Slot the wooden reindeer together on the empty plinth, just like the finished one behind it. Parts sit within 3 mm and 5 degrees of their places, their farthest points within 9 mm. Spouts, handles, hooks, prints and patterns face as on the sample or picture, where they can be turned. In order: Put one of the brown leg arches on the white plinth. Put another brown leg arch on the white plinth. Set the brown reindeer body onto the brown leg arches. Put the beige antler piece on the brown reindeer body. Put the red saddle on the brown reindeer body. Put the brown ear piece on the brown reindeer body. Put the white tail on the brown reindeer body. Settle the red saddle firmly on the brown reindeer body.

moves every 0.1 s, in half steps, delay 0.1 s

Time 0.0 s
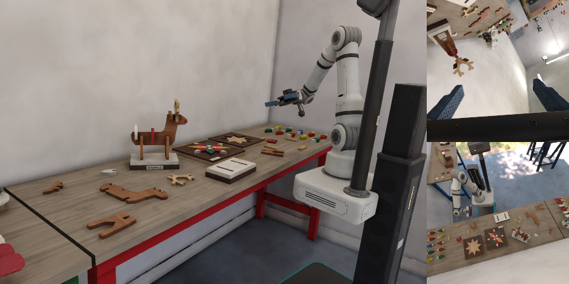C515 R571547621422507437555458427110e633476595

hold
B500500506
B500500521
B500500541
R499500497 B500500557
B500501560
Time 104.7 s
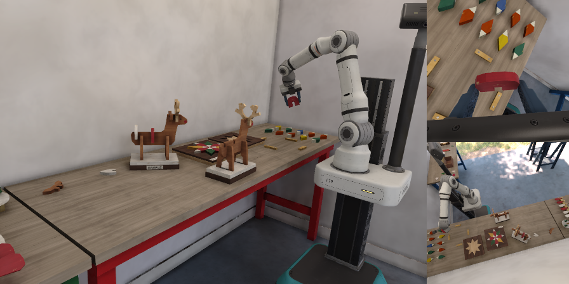C515 R615561712536586537593464492061e634478612

B558500490
B561500490
B564500489
B566499487
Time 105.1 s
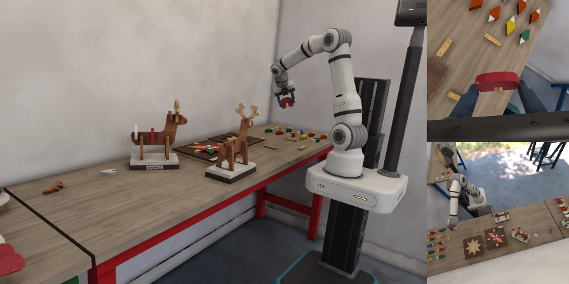C515 R601561695536586536593464491061e619478594

B568499486
B569499487
B569499487
B568499487
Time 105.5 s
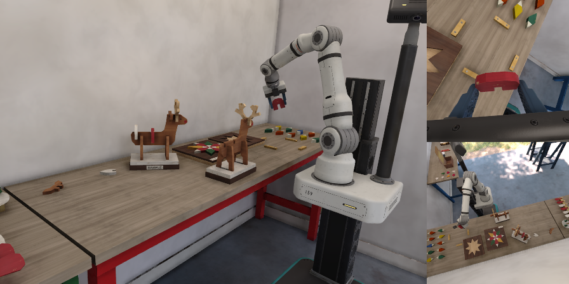C515 R585561676537586536593464489061e601478574

B566499487
B565499487
B562499487
B559499488
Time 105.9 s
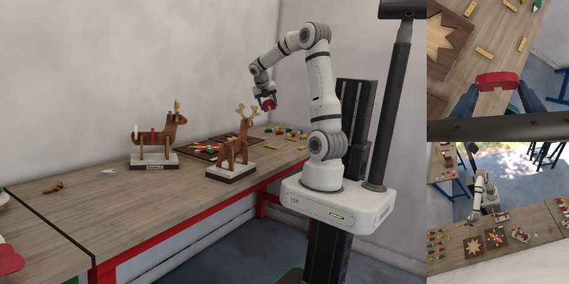C515 R570561657538586535593464487061e584478556

B555499489
B550499490
B545499491
B540499492
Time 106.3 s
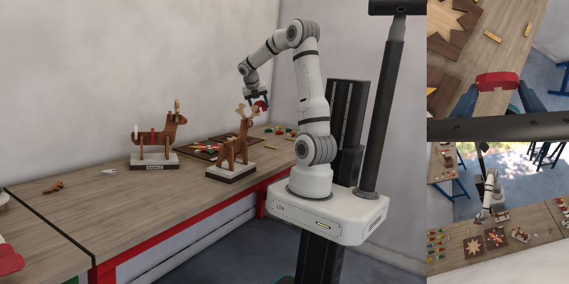C515 R557561642539586534592464486061e570478541

B534499493
B527499494
B521499495
B514499496
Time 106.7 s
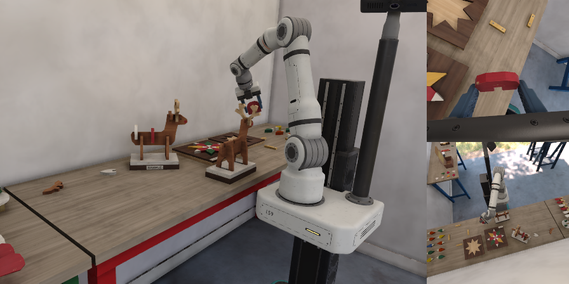C515 R549561633539586534592464484061e562478533

B507499497
hold
B502499497
B502499497
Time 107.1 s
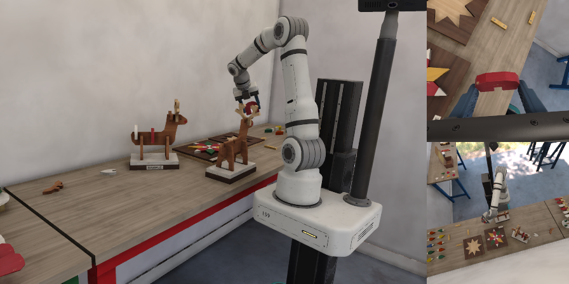C515 R548561631539586534592464484061e561478532

B503499498
B504499498
B505499498
B506499497
